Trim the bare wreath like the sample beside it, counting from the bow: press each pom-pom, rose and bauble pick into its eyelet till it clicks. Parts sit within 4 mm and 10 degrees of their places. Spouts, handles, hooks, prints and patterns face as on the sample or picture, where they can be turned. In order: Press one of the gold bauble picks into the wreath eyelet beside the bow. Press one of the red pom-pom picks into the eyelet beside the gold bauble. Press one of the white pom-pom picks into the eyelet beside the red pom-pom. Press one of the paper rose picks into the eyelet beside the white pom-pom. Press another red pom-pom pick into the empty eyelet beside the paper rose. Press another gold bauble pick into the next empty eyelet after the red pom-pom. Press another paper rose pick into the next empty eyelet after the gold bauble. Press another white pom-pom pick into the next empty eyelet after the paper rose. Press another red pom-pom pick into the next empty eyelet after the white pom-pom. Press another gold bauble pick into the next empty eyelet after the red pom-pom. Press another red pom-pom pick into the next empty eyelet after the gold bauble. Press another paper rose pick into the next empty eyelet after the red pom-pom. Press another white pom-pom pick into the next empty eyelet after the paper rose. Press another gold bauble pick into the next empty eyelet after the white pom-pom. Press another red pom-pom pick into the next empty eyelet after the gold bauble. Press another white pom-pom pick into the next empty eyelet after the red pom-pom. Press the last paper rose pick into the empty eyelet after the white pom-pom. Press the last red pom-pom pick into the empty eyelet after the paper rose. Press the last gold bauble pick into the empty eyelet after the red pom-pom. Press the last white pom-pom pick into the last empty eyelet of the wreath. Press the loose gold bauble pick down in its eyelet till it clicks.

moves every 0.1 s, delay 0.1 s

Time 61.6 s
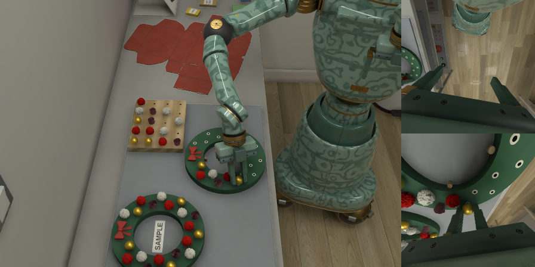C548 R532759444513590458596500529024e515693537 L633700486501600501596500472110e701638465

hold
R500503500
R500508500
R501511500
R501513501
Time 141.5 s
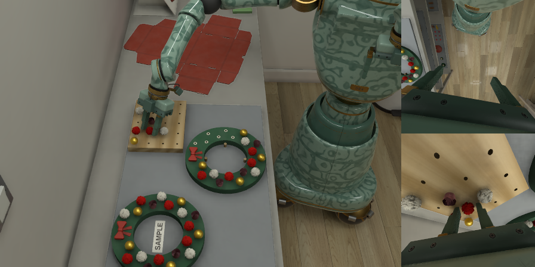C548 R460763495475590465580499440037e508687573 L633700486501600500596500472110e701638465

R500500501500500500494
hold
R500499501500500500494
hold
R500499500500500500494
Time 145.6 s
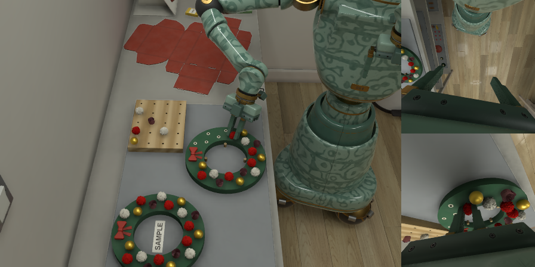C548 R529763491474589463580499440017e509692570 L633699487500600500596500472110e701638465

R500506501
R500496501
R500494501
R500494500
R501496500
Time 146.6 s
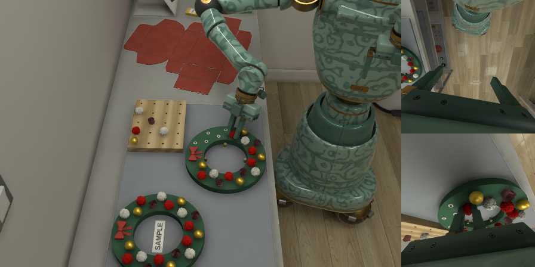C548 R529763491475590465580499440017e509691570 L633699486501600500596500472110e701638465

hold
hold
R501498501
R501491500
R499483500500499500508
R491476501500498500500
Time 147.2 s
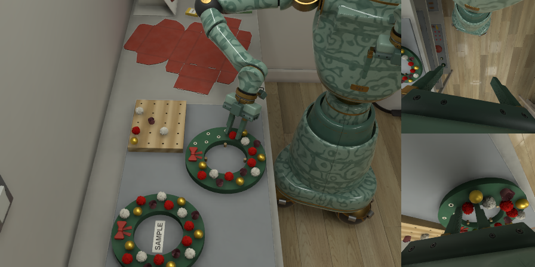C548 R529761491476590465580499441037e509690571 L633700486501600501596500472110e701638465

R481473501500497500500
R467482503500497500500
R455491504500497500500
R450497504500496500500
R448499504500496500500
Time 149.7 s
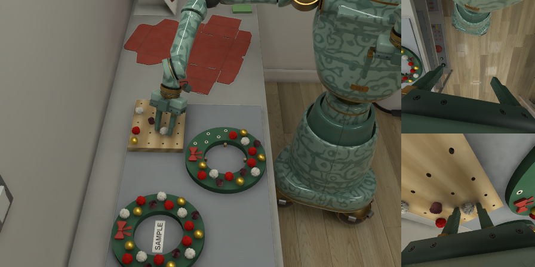C548 R472763495481590460590499456037e508684578 L633700486501600500596500472110e701638465

hold
R500499501500500500494
R500499500
R500499500500500500494
hold
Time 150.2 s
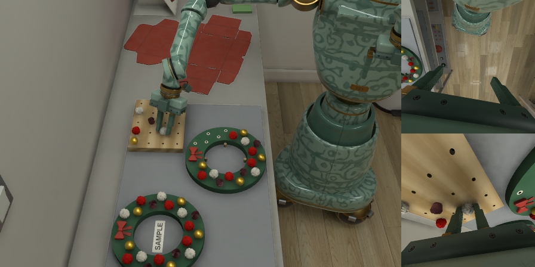C548 R472763495481590460590499456025e508684578 L633700486501600500596500472110e701638465

R501499500500500500494
R501493500
R501486500500499500494
R502476500500496500500
R507470500500493500500
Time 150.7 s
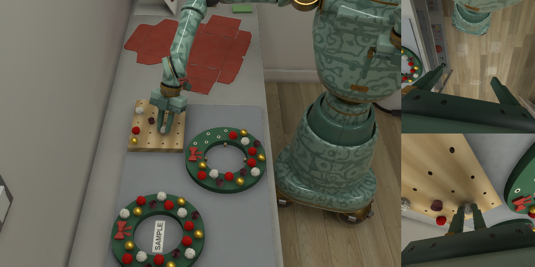C548 R472759495482590460590499457019e508682580 L633700486501600501596500472110e701638465

R522472501500492499494
R538479503500491499500
R548488503500491500500
R552496503500491500500
R553500503500491499500
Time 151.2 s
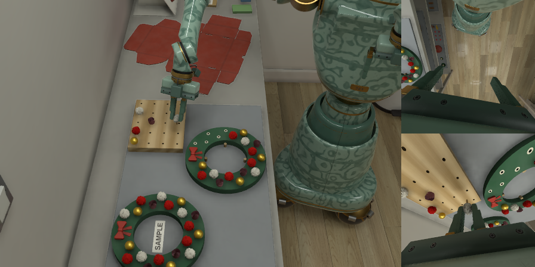C548 R489748496487590458596500471018e510675587 L633700486501600501596499472110e701638465

R553500504500491499500
R553501504500491500500e501499505
R553503503500491500500e500503502
R544508502500491499500
R533514503500492499500
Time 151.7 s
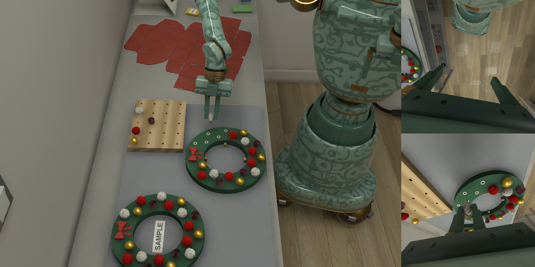C548 R516749497494590456599500487018e510674589 L633699486501600500596500472110e701638465

R521516502500493499500
R510514501500494500500
R504508500
hold
hold
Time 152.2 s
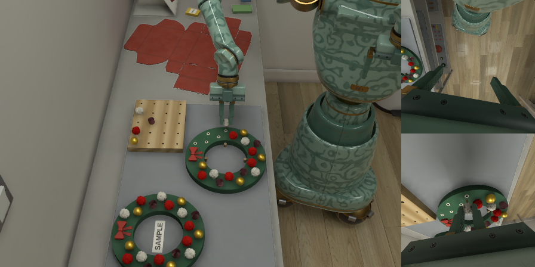C548 R524755498499590456600499497018e510676587 L633700486501600501596500472110e701638465

hold
R500503501
R500506501
R500508501
R500509500
R500512500
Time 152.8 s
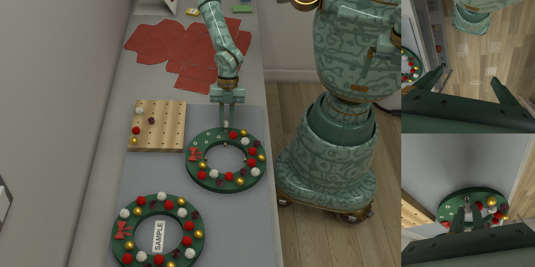C548 R524758498499590456600499497018e509678586 L633700486501600500596500472110e701638465

R500514500
R500515501
R500515501
R500515501
R500516501
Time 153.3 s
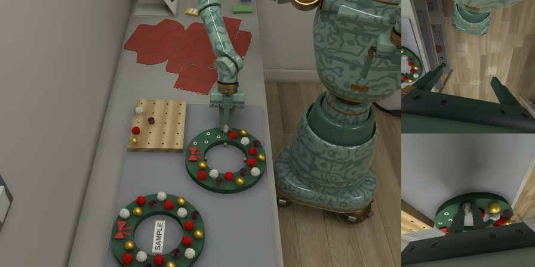C548 R524763498499589455600500497018e509679584 L633699487500600500596500472110e701638465

R500507501
R500496501
R500494501
hold
hold
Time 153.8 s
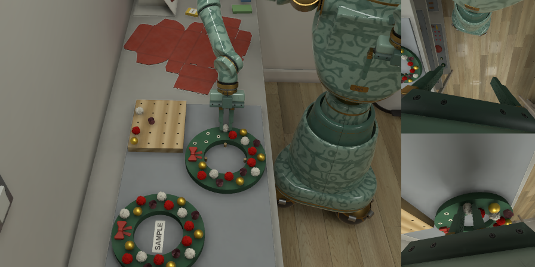C548 R524762498499590457600499497018e509679584 L633700486501600501596499472110e701638465

hold
R500500501
R500502501500500500511
hold
hold
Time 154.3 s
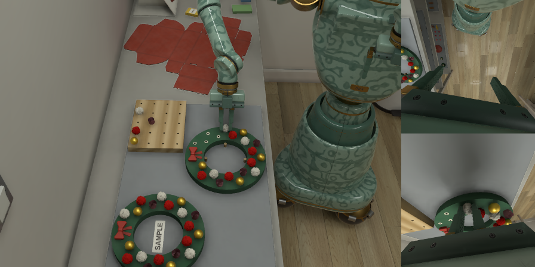C548 R524763498499590456600500497029e509679584 L633699486501600500596500472110e701638465

hold
R500498500
R500492500
R499484500500501500508
R491476501500505500500
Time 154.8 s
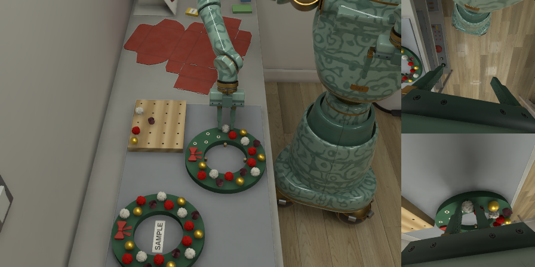C548 R524759498499590456600499496034e509678585 L633700486501600501596500472110e701638465

R481474503500510500500
R469482505500512500500
R459492506500512500500
R454498507500512500500
R453500507500513500500
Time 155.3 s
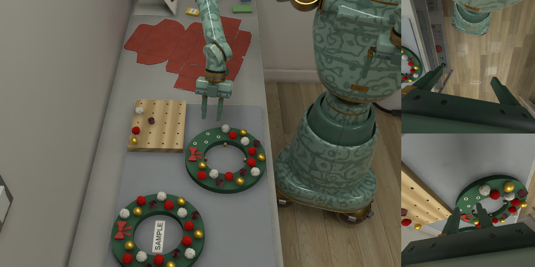C548 R506752500491590458597499476037e511673590 L633700486501600501596500472110e701638465

R453499507500513500500
R454499507500513500500
R453500507500513501500
R453500507500512501500
R454500507500512500500
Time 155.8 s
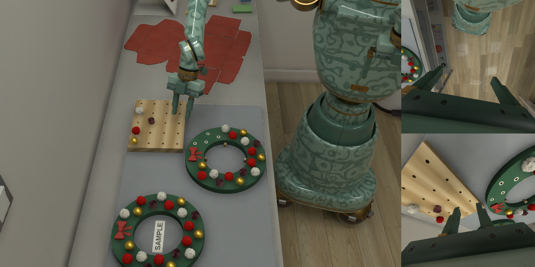C548 R481752504481590461589499454037e510673589 L633700486501600500596500472110e701638465

R455500507500513500500
R459502507500513501500
R466505505500512501500
R477507504500510501500
R487508502500508501500
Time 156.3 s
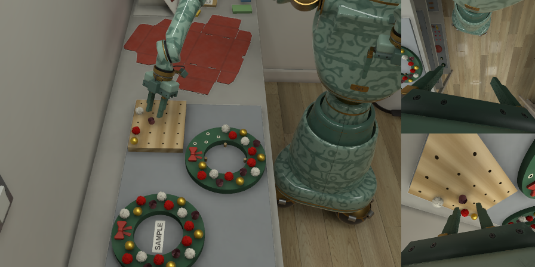C548 R462754507474590466577499437037e509678585 L633700486501600500596500472110e701638465

R494505501
hold
hold
hold
R501509501500501500500
R501518501
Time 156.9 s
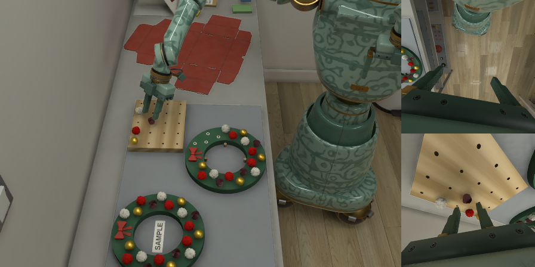C548 R460756507472590467575499434037e509679583 L633700486501600500596500472110e701638465

R500519500
R500513500
R500506501
hold
R501500500
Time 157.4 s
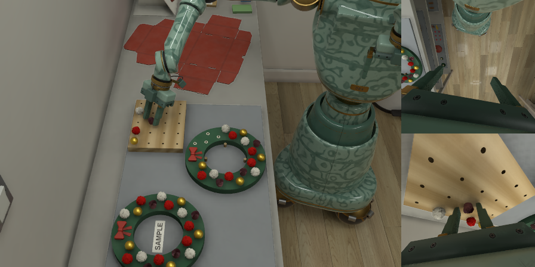C548 R460763507472590467574499433037e509682582 L633700486501600500596500472110e701638465

R501500500500500500494
hold
R500499501500500500494
hold
R500499500500500500494
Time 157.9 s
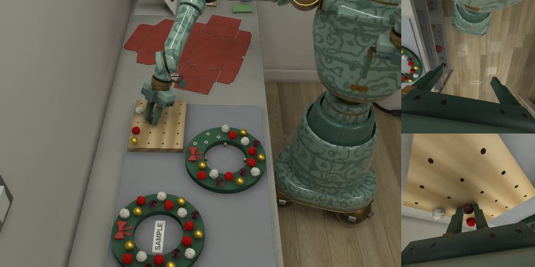C548 R460763507472590467574499433024e509682582 L633700486501600500596500472110e701638465

hold
R501500500500500500494
hold
R500498500500500500494
R500493500
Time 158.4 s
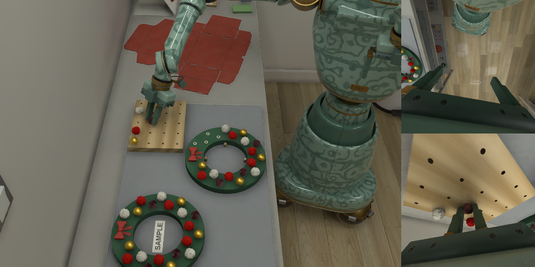C548 R461763507472590467574499433021e509682582 L633700486501600500596500472110e701638465

R500486500
R502477500
R506470499
R520472494
R534478490
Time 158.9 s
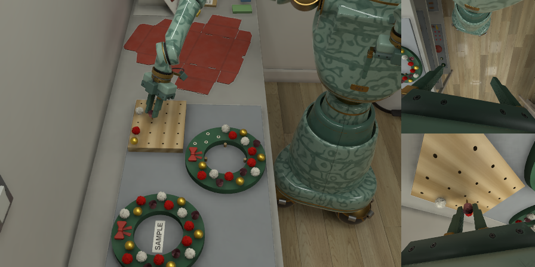C548 R464752506471590467574499433021e509677585 L633700486501600500596499472110e701638465

R543488488
R547495487
R547499487
R547500488
R548500487
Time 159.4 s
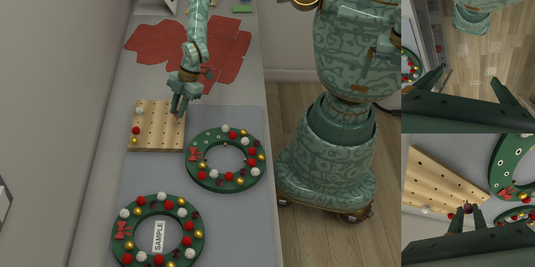C548 R488748499471590467574499433021e510675586 L633700486501600501596499472110e701638465

R548500487
R546501487
R546503487
R540508489e497513482
R531513492e499513482
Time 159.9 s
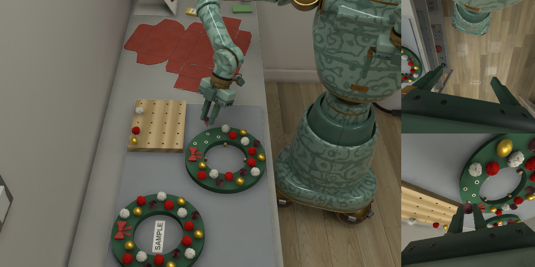C548 R512750493472590468574499433021e508682579 L633700486501600500596499472110e701638465

R519514494
R510516499
R503509500
hold
hold
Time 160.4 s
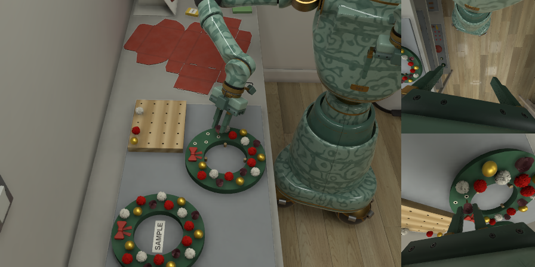C548 R517756491472590467574499433021e508686575 L633700486501600500596500472110e701638465

hold
R500503500
R500506500
R501508501
R501509501
R500512500
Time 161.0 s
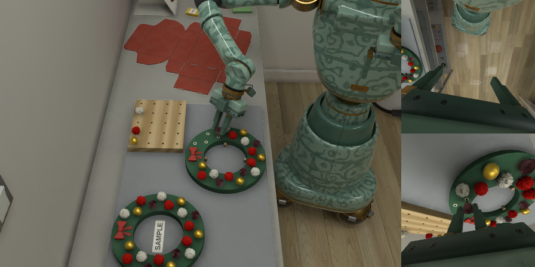C548 R517759491472590467574499433022e508687574 L633700486501600501596500472110e701638465

R500514500
R500515501
R501515501
R500515501
R500516501
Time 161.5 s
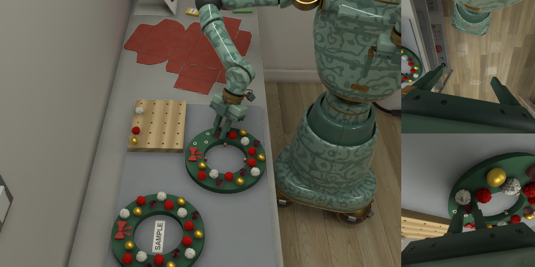C548 R517763491471589466574499433022e509689573 L633699487500600500596500472110e701638465

R500507501
R500496501
R500494501
hold
hold
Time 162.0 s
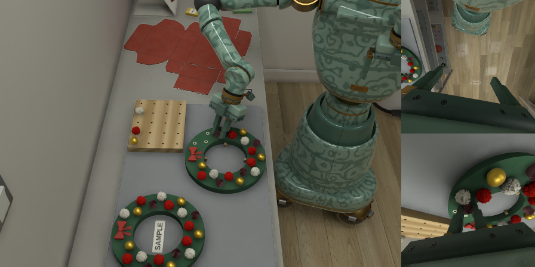C548 R517762491472590468574499433022e508689573 L633700486501600501596500472110e701638465

hold
R500499501
R500501501499500500510
R501501501499500500507
R501500501
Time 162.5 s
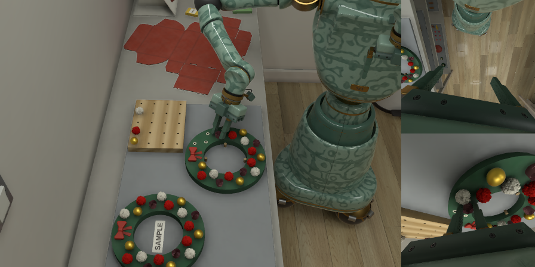C548 R517763491472590467574499433030e509689574 L633699486501600500596500472110e701638465

hold
R500499500
R500492500
R499483500500500500508
R491475501500504500500
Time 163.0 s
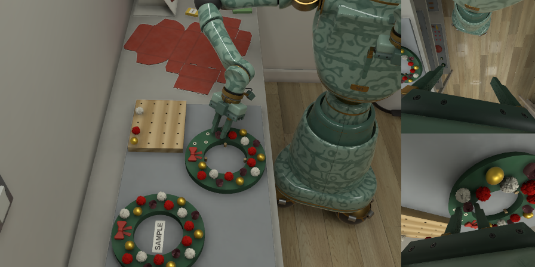C548 R517760491472590467574498433036e508687574 L633700486501600501596500472110e701638465

R481474502500507500500
R466482502500509500500
R455492503500510500500
R449497504500510500500
R448499504500509500500
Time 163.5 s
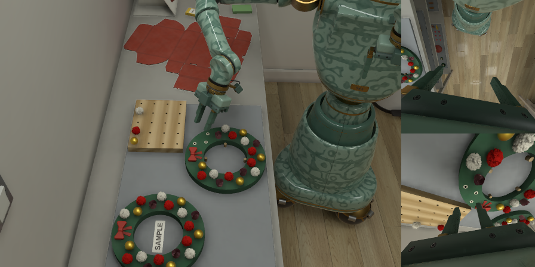C548 R498752493468590472563498422037e508683578 L633700486501600500596500472110e701638465

R448500504500510500500
R448500504500510501500
R449499504500509501500
R448499504500509501500
R449499504500510500500
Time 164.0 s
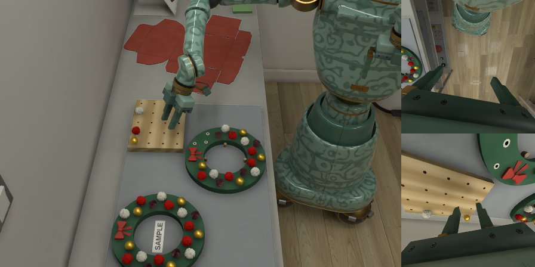C548 R471752495463590478549499413037e508685575 L633700486501600500596500472110e701638465

R449500504500510500500
R456503503500510501500e500507480
R466505503500509501500
R477506502500508501500
R487508501500506501500
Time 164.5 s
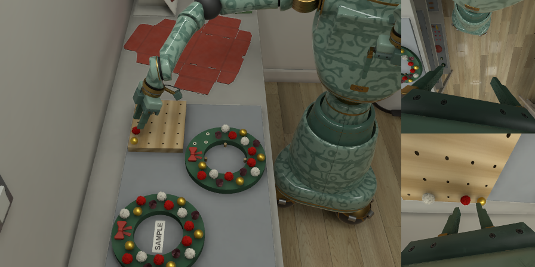C548 R450754496461591485533498406037e508689565 L633700486501600500596500472110e701638465

R495505500
hold
hold
hold
R500509500
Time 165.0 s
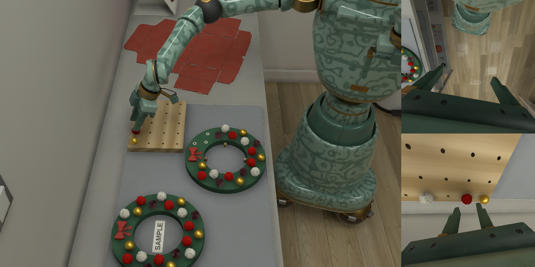C548 R448756496460590486531499405037e508690564 L633700486501600500596500472110e701638465

R500518500
R500519500
R500513500
R500506500
hold
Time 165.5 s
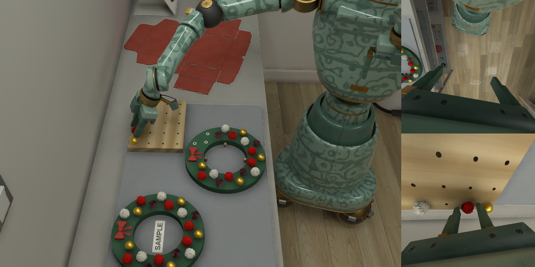C548 R448763496460590486531499405037e509693562 L633700486501600501596500472110e701638465

hold
R501499501500500500494
hold
hold
R500500500500500500494
hold
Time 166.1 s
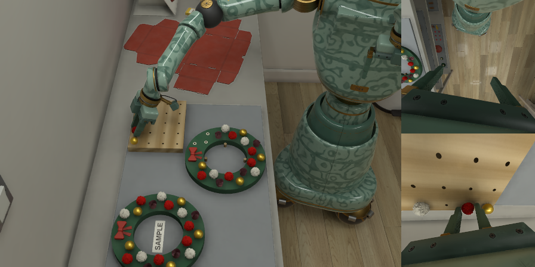C548 R448763496460590486531499405025e509693562 L633700486501600500596500472110e701638465

R500499500500500500494
hold
R500499500500500500494
hold
R501500500500500500494
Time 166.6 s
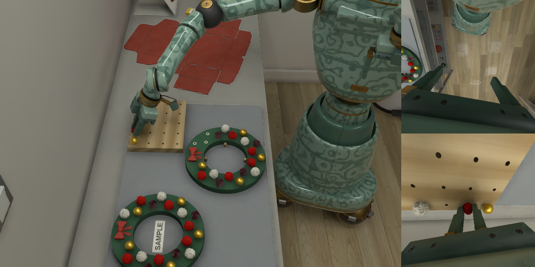C548 R448763496460590486531499405019e509693562 L633700486501600501596500472110e701638465

hold
R500500501500500500494
R500499501
R500493501
R500486500
R502476500
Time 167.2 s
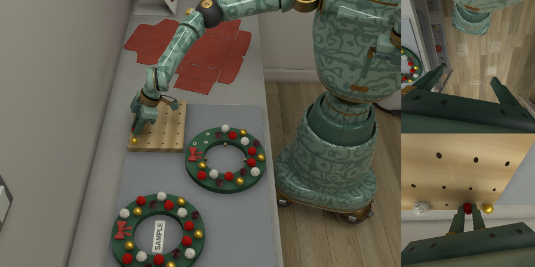C548 R448761496460590486531499405017e509692563 L633700486501600501596499472110e701638465

R507470500
R521471500
R536478500
R545488499
R549496499
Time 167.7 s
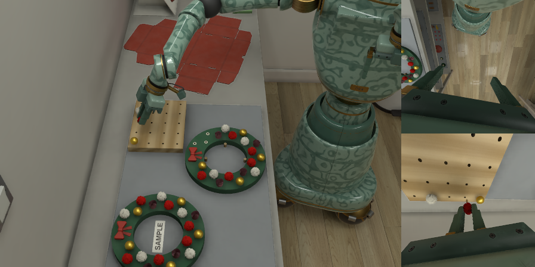C548 R459748496459590486531499405017e508686571 L633700486501600501596499472110e701638465

R550500499
R550501500
R551501500
R551501500
R551501499
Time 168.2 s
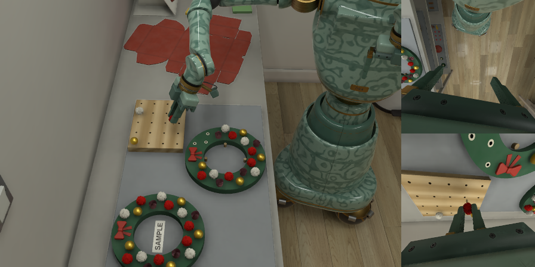C548 R485748495459590486531499405017e508684574 L633700486501600501596499472110e701638465

R549503499
R543509499
R533515500
R521517500
R510514501
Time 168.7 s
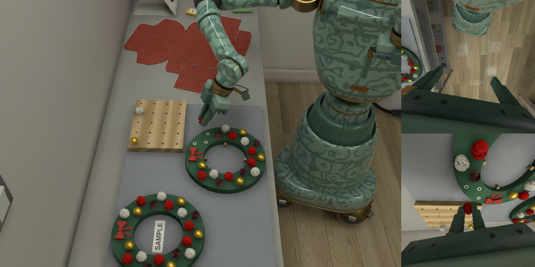C548 R506752495460591486531499405017e508688571 L633700486501600501596499472110e701638465

R504508501
R501502500
hold
hold
R500503500
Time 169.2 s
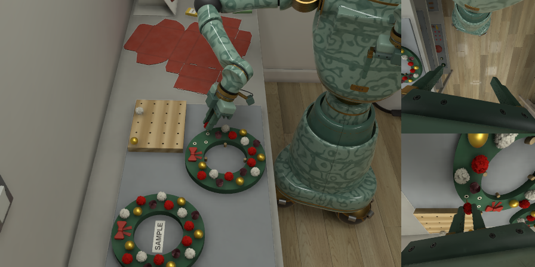C548 R508756495460591486531499405017e508689570 L633700486501600500596500472110e701638465

R500506500
R500509500
R500510500
R500512500
R501514500
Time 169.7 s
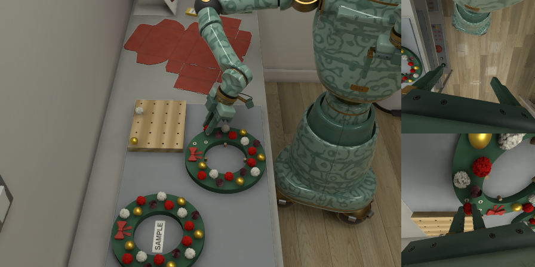C548 R508760495460591486531499405017e509691569 L633700486501600500596500472110e701638465

R501515501e501503496
R501515501e501503496
R500515501e501504497
R500516501
R500507501
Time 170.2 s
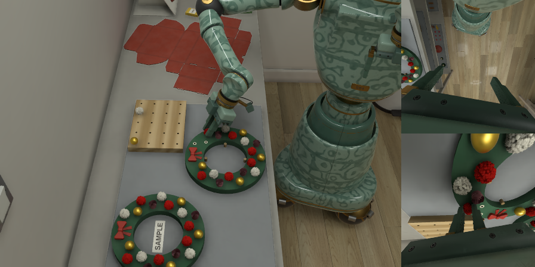C548 R508763495458590485531498405017e509692568 L634699487500600500596500472110e701638465

R500496501
R501494500
hold
R501496500
hold
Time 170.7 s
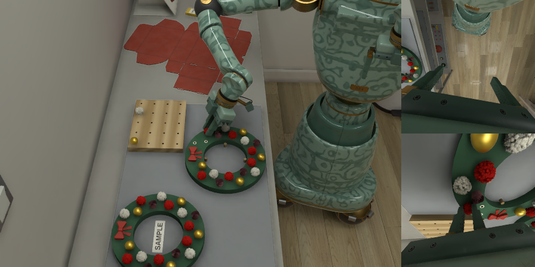C548 R508762495460591487531500405017e509691568 L633699486501600500596500472110e701638465

R500498500
R501500500
R501502501499501500512
R501502501
hold
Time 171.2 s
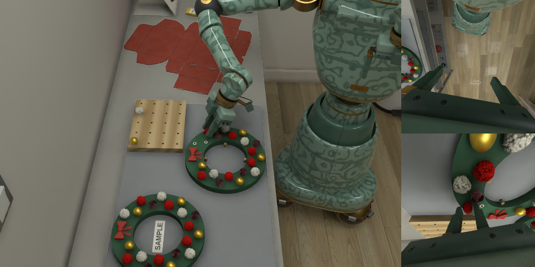C548 R508763495460590487530499405029e509691568 L633699486501600500596500472110e701638465

hold
R500499500
R500492500
R499483500500499500508
R492475499500497500500
R481474497500496500500
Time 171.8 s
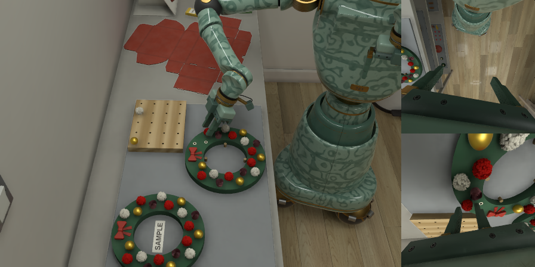C548 R508758495460591486531499405037e508689570 L633700486501600501596500472110e701638465

R465482494500495500500
R453492492500494500500
R445497490500494500500
R444499490499494500500
R444499490499494500500
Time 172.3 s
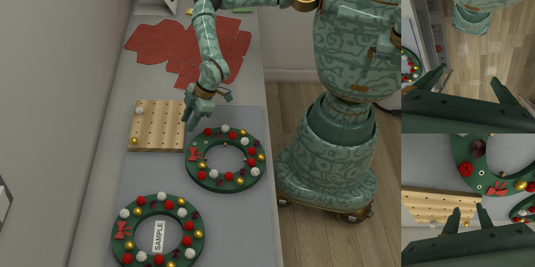C548 R486752491462591482540499409037e508687571 L633700486501600500596500472110e701638465

R445500491500494501500
R446500491500494501500
R448501491499494501500
R454502492499494501500
R465505494500494501500e503506476
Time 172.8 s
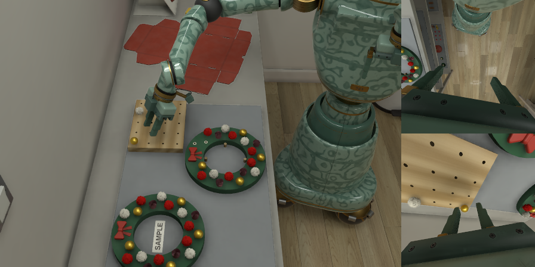C548 R457752486464590477550498413037e509691561 L633700486501600500596500472110e701638465

R477507496500495501500
R487508497500497501500
R495506499
hold
hold
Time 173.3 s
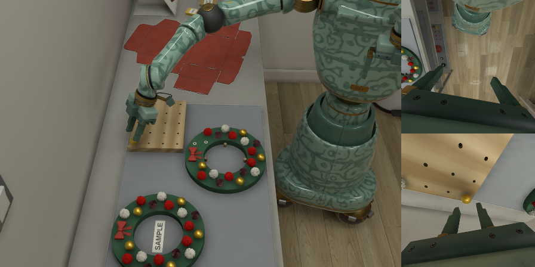C548 R448755484465590476555499417037e510693555 L633700486501600500596500472110e701638465

hold
R500509500
R500518501
R500519501
R500513501
